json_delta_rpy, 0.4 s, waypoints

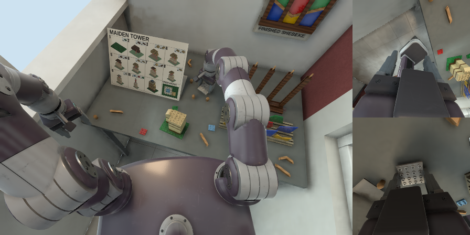R 600 -208 22, 0 0 -100, -71 -70 0, 63. L 283 344 228, 0 0 -100, 57 -82 0, 71. Base. Camera 8 -4 784, 47 -3 -88, -6 -100 0

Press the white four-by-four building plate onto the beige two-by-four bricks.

{"right": {"position": {"x": -30.5, "y": 22.6, "z": 47.5}, "rotation": {"roll": 0.0, "pitch": -0.2, "yaw": 1.8}, "grip": 0.56}, "left": {"position": {"x": -0.4, "y": 0.1, "z": 0.2}}}
